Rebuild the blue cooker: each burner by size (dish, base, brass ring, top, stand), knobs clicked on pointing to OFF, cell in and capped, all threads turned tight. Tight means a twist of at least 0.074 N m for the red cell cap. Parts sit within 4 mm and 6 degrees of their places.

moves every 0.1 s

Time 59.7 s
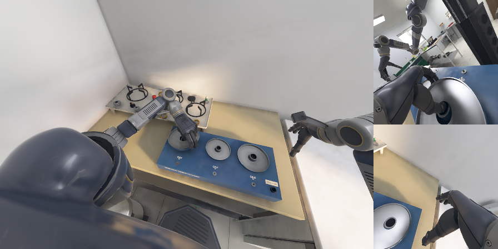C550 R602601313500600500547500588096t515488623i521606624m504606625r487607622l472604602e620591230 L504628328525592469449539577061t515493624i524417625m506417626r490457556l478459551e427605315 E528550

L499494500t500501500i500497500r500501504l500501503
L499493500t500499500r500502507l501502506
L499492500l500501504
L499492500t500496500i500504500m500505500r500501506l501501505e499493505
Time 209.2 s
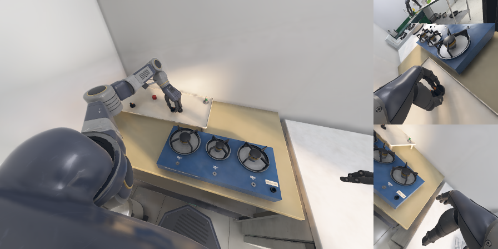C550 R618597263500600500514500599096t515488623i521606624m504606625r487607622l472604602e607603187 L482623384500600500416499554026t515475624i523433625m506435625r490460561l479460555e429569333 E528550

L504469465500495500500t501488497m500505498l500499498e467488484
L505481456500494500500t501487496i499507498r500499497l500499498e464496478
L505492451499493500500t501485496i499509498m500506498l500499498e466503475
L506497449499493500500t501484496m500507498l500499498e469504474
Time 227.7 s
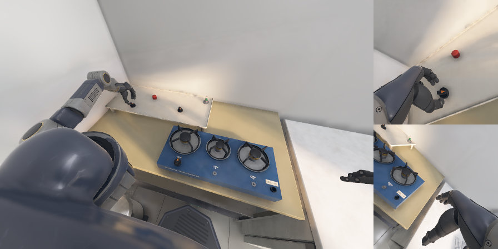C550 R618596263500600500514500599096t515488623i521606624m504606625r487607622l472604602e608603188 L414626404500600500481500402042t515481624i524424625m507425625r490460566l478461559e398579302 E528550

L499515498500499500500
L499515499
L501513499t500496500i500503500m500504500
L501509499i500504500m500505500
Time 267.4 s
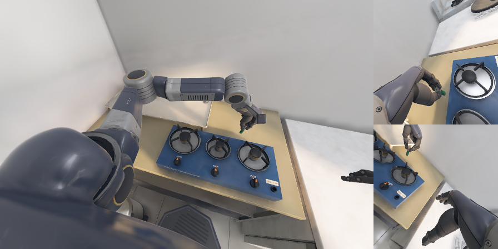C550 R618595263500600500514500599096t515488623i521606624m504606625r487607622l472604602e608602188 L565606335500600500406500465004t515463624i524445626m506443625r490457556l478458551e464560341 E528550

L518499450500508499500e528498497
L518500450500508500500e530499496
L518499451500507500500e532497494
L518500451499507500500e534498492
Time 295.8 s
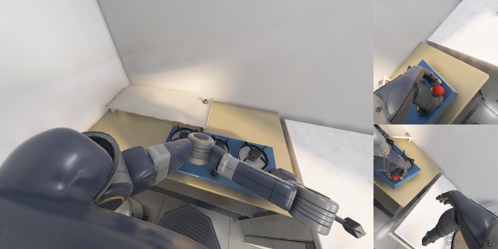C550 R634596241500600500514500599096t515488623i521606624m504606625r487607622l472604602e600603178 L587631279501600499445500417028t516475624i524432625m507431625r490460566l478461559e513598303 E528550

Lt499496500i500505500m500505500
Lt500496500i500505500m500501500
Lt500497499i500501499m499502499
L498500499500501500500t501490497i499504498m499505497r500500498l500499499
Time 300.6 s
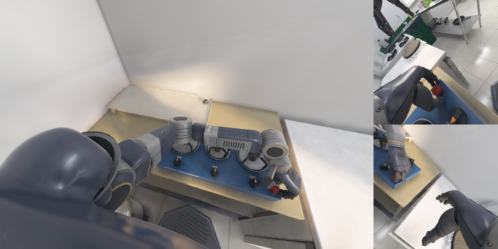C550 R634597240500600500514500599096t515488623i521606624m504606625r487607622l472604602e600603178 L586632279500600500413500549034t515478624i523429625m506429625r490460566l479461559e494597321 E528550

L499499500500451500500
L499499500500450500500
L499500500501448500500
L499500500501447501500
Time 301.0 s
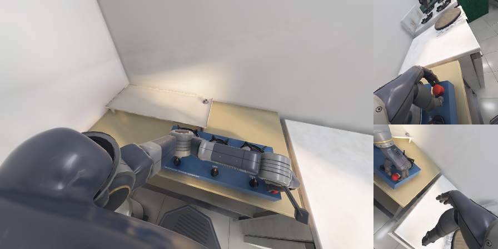C550 R634596241500600500514500599096t515488623i521606624m504606625r487607622l472604602e600603178 L586632279500600499403500476034t515478624i523429625m506429625r490460566l479461559e497605313 E528550

L498500499501447501500e534497472
L498500499501446501500t500496500i500504500m500504500
L499499500501446500500
L498499499501461501500t500496500i500505500m500504500
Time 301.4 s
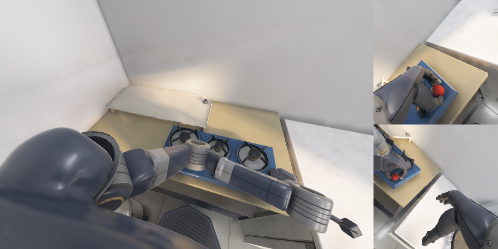C550 R634596241500600500514500599096t515488623i521606624m504606625r487607622l472604602e600603178 L587632279501600499450500413029t515475624i523432625m506432625r490460566l479461559e511604300 E528550

L497499498501482501500t500496500i500505500m500504500
Lm500504500
Lt500496500i500499500m500499500
Lt500498499i500502499m500501499
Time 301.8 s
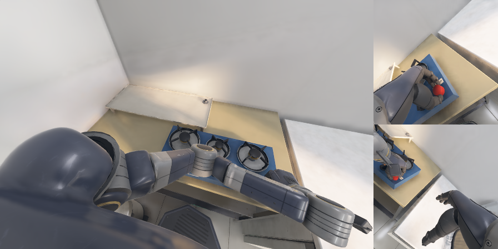C550 R634596241500600500514500599096t515488623i521606624m504606625r487607622l472604602e600603178 L586632279501600500465500407024t515473624i524434626m506434625r490460566l479461559e514603296 E528550

L498500499500502501500t500491497i499506498m500504498r500500498l500500499
L498500500500503500500t501485495i499510497m500509497r500500497l500500497
L498500500500516500500t501484495i499511497m500509497e491500514
L499499500500535500500r500500497
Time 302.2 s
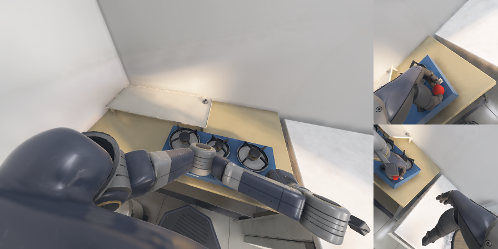C550 R634597241500600500514500599096t515488623i521606624m504606625r487607622l472604602e600603178 L586632279500600500454500411021t516471623i524435625m506435625r490460563l479460557e512603299 E528550

L498499500500547500500t501487497i498508498m500506498r500500497l501499498
L498500500500552500500t501489498i498506499m500505499l501499498e467505531
L498500499500554500500t501488497i498507498r500500497l501499498
L498500499499554500500t500486496i499509498m499506498l500500498
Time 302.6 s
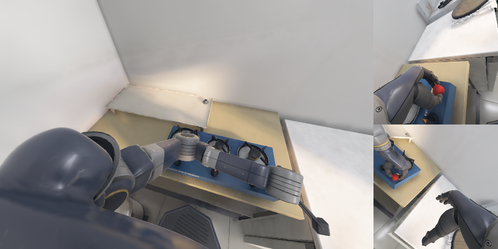C550 R634597241500600500514500599096t515488623i521606624m504606625r487607622l472604602e600603178 L586632279500600501409500458021t516471624i524434625m506435625r490460561l479460555e498605312 E528550

L498500499499552500500t501484495i499510497m499508497r500499497l500500498
L499500499499550500500l500500498
L499499499499540500500r500499498l500499498e499487512
L499499499499521499500
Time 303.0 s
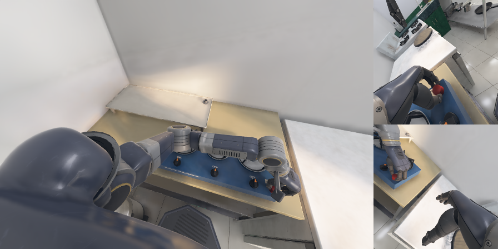C550 R634597241500600500514500599096t515488623i521606624m504606625r487607622l472604602e600603178 L586632279500600500407500537021t515471624i524435625m506435625r490459558l479459552e494601319 E528550

Lr499499499
L499499499500500500500t501489497i499506498m501505498r499499499l500499499
Lt501488496i499507498
L498500499500509500500t502485496i499508498m500507498r500499499
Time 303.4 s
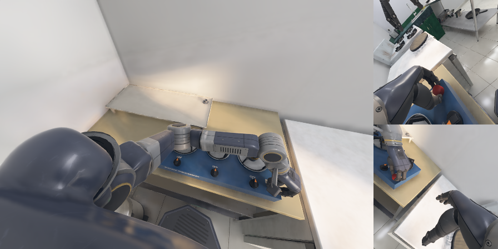C550 R634596240500600500514500599096t515488623i521606624m504606625r487607622l472604602e600603178 L586632279500600500409500542021t515471624i524435625m506435625r490458556l478458551e494601319 E528550

L498500499500529501500t502483495m500507497
L498500499500544501500t502489497i499506498m500505498
L498500499500550500500t502488497m500506498
L498500499500553500500t503486496i498508498m500507498
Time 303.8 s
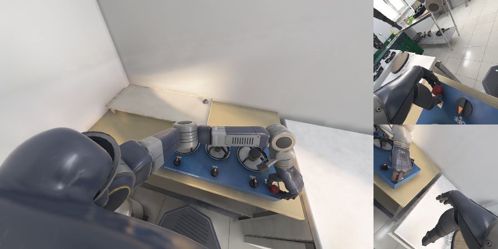C550 R634597241500600500514500599096t515488623i521606624m504606625r487607622l472604602e600603178 L586632279499600500447499585021t514471624i524435625m506435625r490457556l478458551e501595318 E528550

L498500499500554500500t503484495m500508497
L498499499500547499500t503483495
L498499499499527499500
Lm499506498
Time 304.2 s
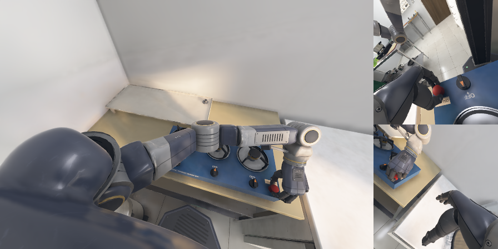C550 R634597241500600500514500599096t515488623i521606624m504606625r487607622l472604602e600603178 L586632279500600499508501600021t516472624i523436625m506436624r490457556l478458551e516585309 E528550

hold
L497499499501500500500
hold
L498499499500500500500
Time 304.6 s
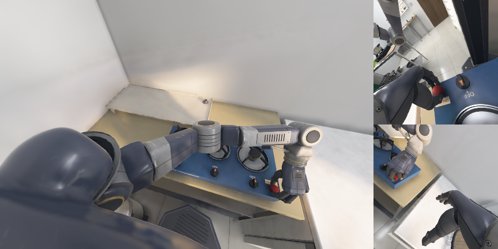C550 R634596240500600500514500599096t515488623i521606624m504606625r487607622l472604602e600603178 L586632279500600499509501600021t515472624i523436625m505436625r490457556l478458551e517585308 E528550

hold
L498499499
hold
Lt501487496i499506498m500504498
Lt500495499i500502499m500502499
L498499499501499499500t500501500i500499500m500499500
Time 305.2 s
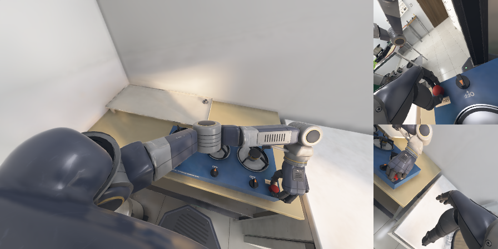C550 R634596240500600500514500599096t515488623i521606624m504606625r487607622l472604602e600603178 L586632279500600499510501600021t515472624i523436625m505436625r490457556l478458551e517585308 E528550

Lt500502500i500498500m500498500
L498499500501499500500t500502500i500496500m500496500
Lt500503500i500495500m500495500
hold
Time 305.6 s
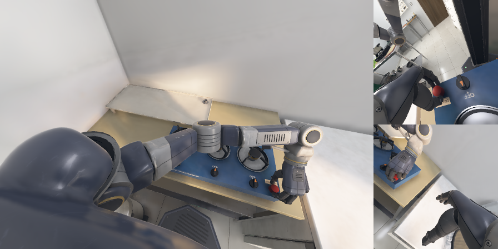C550 R634596241500600500514500599096t515488623i521606624m504606625r487607622l472604602e600603178 L586632279500600500509500600029t515476624i523432625m505432625r490457556l478458551e517585308 E528550

Li500497500
Lm500499500r500503503l500501501
Lm501499500r500502506l501502505
L498500499r500501505l501503505
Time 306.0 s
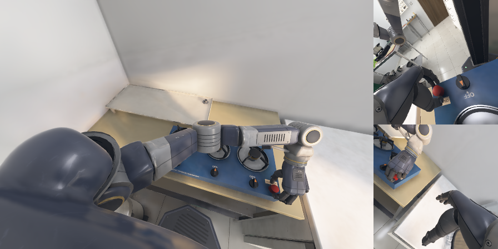C550 R634596241500600500514500599096t515488623i521606624m504606625r487607622l472604602e600603178 L586632279500600500509500600033t515477624i523429625m506429625r490460560l478460554e517585308 E528550

Lr500500503l501502506
L499499500500497500500r500500502l500500503
L499500500500481500500m500499500r500500502l500500503
L498501500500463500500r500500502
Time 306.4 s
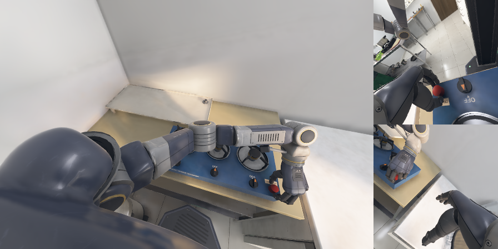C550 R634597241500600500514500599096t515488623i521606624m504606625r487607622l472604602e600603178 L586632279499600500497500600033t515477624i523429625m506429625r490460563l478460558e514587311 E528550

L497500500500455499500r500500502
L498499500500454499500r500500502l500500501e464522517
L498499499500454500500r500500502
L499499498500454500500
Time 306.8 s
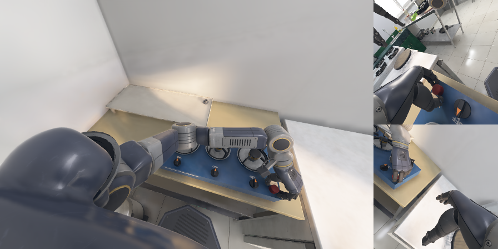C550 R634596241500600500514500599096t515488623i521606624m504606625r487607622l472604602e600603178 L586632279500600501427499569034t515477624i523429625m506428625r490460565l478461559e498598318 E528550

L499499498500455500500
L499499499500455500500l501500500
L499499499500454499500
L499499499500454499500t500496500i500503500m500503500
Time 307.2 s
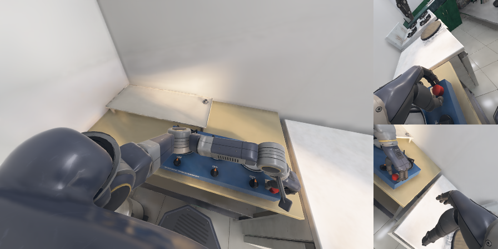C550 R634597241500600500514500599096t515488623i521606624m504606625r487607622l472604602e600603178 L586632279500600500400500507034t515477624i523429625m506428625r490460566l479461559e493604317 E528550

L499500500500453500500i500504500m500504500e515505485
L499500500500456500500t500496500
L499499500501473500500t500496500i500504500m500504500
Lt500496500i500504500m500504500
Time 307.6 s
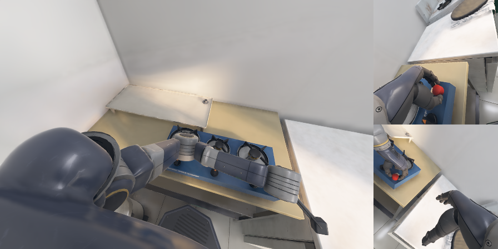C550 R634597241500600500514500599096t515488623i521606624m504606625r487607622l472604602e600603178 L586632279501600500409501459025t515473624i523433625m506432625r490460566l479461559e499606311 E528550

Lm500499500
L498500500500500500500i500501500m500501500
L498500500t501490497i500503499m500504498r500500498l500500498
L498500500500503500500r500500497
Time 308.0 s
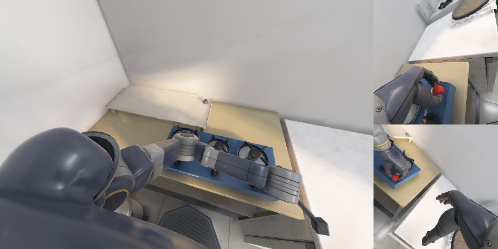C550 R634596241500600500514500599096t515488623i521606624m504606625r487607622l472604602e600603178 L586632279500600500409500458022t515471624i524434625m506433625r490460565l479461558e500606311 E528550

L498500500500522501500t501492498m500504499l501500497
L499500500500543501500t500491498i499505499r500500497e482494520
L499500500500550500500t500490497i499506498m500505498r500500497l501500498
L498500500499550500500t501486496i499507498m500506498l500500498
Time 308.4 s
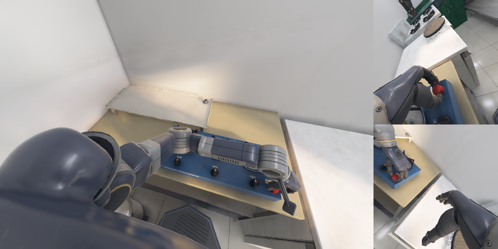C550 R634596241500600500514500599096t515488623i521606624m504606625r487607622l472604602e600603178 L586632279500600501400499509022t515471624i524435625m506434625r490460562l479461556e494603317 E528550

L498500500499549500500t501485496i499508498m500507498r500500497l500500498
L499499499500548500500t501484495l500500498
L499499499499536499500r500499497l500499498
L499499499499517499500m499507497l500499498
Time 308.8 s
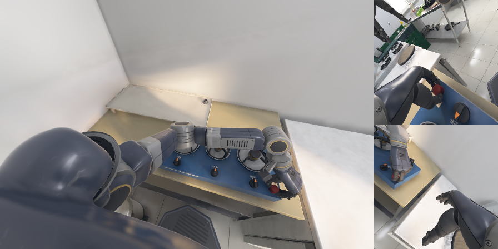C550 R634597241500600500514500599096t515488623i521606624m504606625r487607622l472604602e600603178 L586632279500600500428500570021t516470624i524435625m507434625r490459558l479460553e496598319 E528550

hold
hold
Lm500506498r499499499l500499499
hold
L499499499500505500500
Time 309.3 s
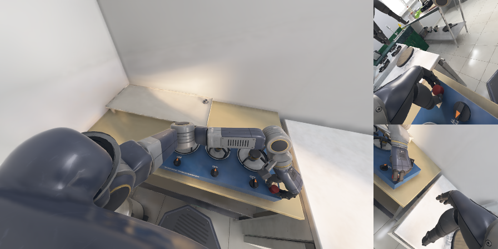C550 R634596240500600500514500599096t515488623i521606624m504606625r487607622l472604602e600603178 L586632279500600500429500571021t516471624i524435625m506434625r490458557l478459552e497598319 E528550

L499499499500523500500r500499499
L498500499500542500500
L499500499500551500500
L499499499500553500500
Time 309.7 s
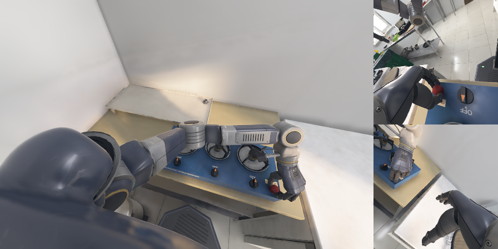C550 R634597240500600500514500599096t515488623i521606624m504606625r487607622l472604602e600603178 L587632279500600500475500597021t519470624i524434625m505435624r490458556l478459551e508591314 E528550

L497499498500548500500t495484495i499509497
L497499499500542500500t491485495m501503499r500499500
L496499499501535500500t487485495
L495498499501520500500t484485495i499510497
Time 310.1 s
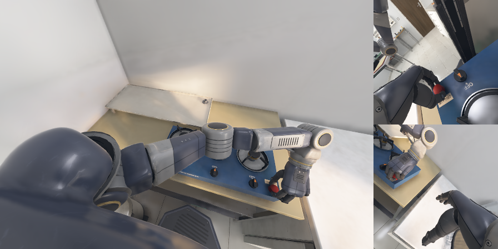C550 R634597241500600500514500599096t515488623i521606624m504606625r487607622l472604602e599603178 L587632279500600500536500593017t527469623i523434625m505439624r490457556l478459551e524579300 E528550

hold
hold
hold
Lt492491498i500507499m501499500
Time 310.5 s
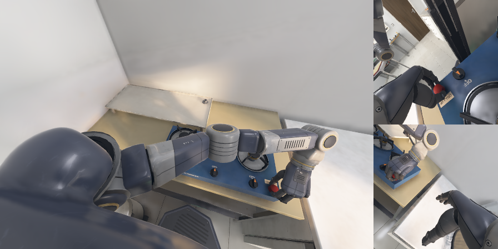C550 R633597241500600500514500599096t515488623i521606624m504606625r487607622l472604602e599603178 L587632279500600499541500591017t528469623i523434625m505439624r490457556l478459551e525578298 E528550

L494497500t497498500i500502500m501500500
Lt500501500i500499500m500499500
L494497501t498503500i500498500m500497500
L495496501t498504500i500496500m500495500
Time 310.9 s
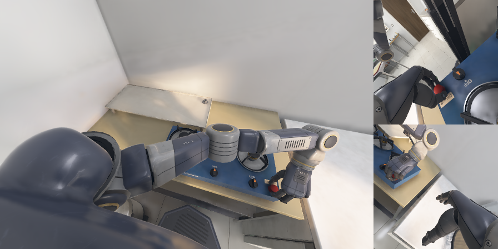C550 R633597241500600500514500599096t515488623i521606624m504606625r487607622l472604602e599603178 L586632279500600500541500591020t530471623i523432625m504440624r490457556l478459551e525578298 E528550

L495495501t496505500i500495500m500491500r500501501l500500501
L495489501t492505501m501489501r500502503
L496482502t490505501i501498500m501492501r500501503l501502505
L493471503500498500500t491512501i501491500m501488501r500502507l500501503e493490516
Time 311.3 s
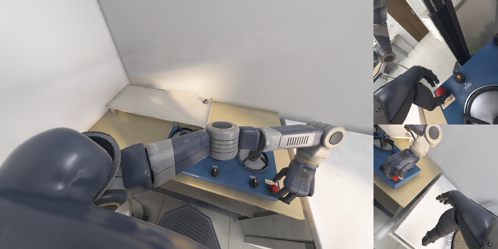C550 R634596241500600500514500599096t515488623i521606624m504606625r487607622l472604602e600603178 L586627279500600500542500591033t522476624i523428625m505429625r490459559l478459553e526576299 E528550

L487462506500494500500t494519500i501483500m501482501
L476465513500490500500r500500504l501502503
L466471518500486500500t498510500m501490500r500500502l501502503
L460479520500483500500r500500502l501501503
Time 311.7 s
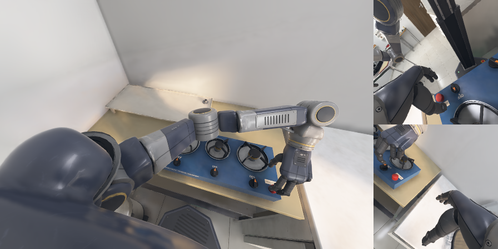C550 R634597241500600500514500599096t515488623i521606624m504606625r487607622l472604602e600603178 L575611286500600500525499597069t516495625i524411625m506411625r490460565l479462558e514577315 E528550

L458484521500482500500e453511538
L458488521500481500500e450506535
L457489521499481501500t499500500l500499501e450508528
L457489521499482501500e448504524
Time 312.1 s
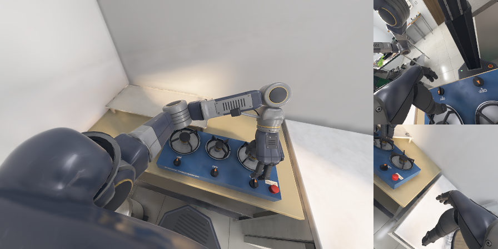C550 R634597241500600500514500599096t515488623i521606624m504606625r487607622l472604602e600603178 L559607294500600500500500600070t515495625i524411625m507411625r490460566l479461559e492582330 E528550

L458489521500482500500l500500501e447500520
L458489521500482500500e448503514
L459490521499482501500e450506508
L465491519500484501500
